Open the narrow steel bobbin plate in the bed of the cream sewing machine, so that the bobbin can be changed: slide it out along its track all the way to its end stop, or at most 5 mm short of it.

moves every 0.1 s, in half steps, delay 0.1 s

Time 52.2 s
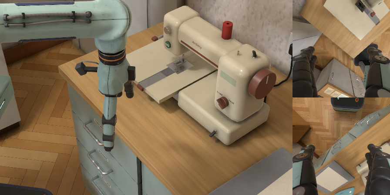C543 R475705461500600500515500599152t500408677i515590678m485590678e392628432 L474687608500600500485500401152t500592677i515409678m485409678e388622589

hold
R503500508498496499500
R510502522498490496500
R519504543495484493500
R525506556492478491500
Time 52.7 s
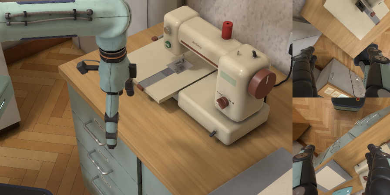C543 R478706465503600498509501600152t500408677i515590678m485590678e393628435 L475687608500600500485500401152t500592677i515409678m485409678e388622589

R530508569492474488500
R534508577491472487500
R537510582489470485500
R538512588489468485500
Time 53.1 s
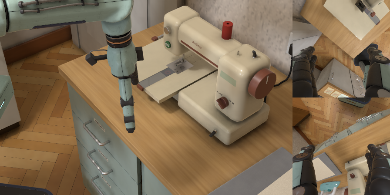C543 R485708481512599493489508599152t500408677i515590678m485590678e398632445 L475687608500600500485500401152t500592677i515409678m485409678e388622589

R536514590492468485500
R536516590492470485500
R538518591492470485500
R536522592492472485500
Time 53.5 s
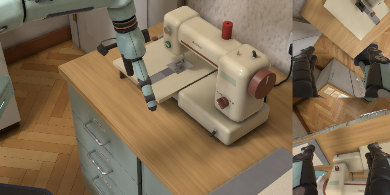C543 R493711500523597490469517593152t500408677i515590678m485590678e402638458 L475687608500600500485500401152t500592677i515409678m485409678e388622589

R538528591492472485500
R538532588492474488500
R537538580494476489500
R535542570494480489500
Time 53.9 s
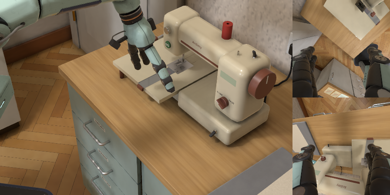C543 R500717518533594490454525585152t500408677i515590678m485590678e407647471 L475687608500600500485500401152t500592677i515409678m485409678e388622589

R529540552495484490500
R523536538498488493500
R519526521
R512520510
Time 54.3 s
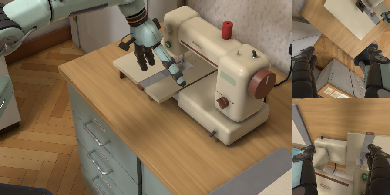C543 R505725527538592491448530580152t500408677i515590678m485590678e410655478 L475687608500600500485500401152t500592677i515409678m485409678e388622589

R506510502
R502506501
R500500500
hold
hold
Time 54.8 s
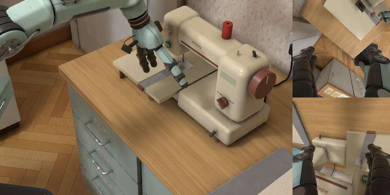C543 R506726528538592491448529580152t500408677i515590678m485590678e410656479 L475687608500600500485500401152t500592677i515409678m485409678e388622589

R506520502498498499500
R512538505
R513550506
R512544505
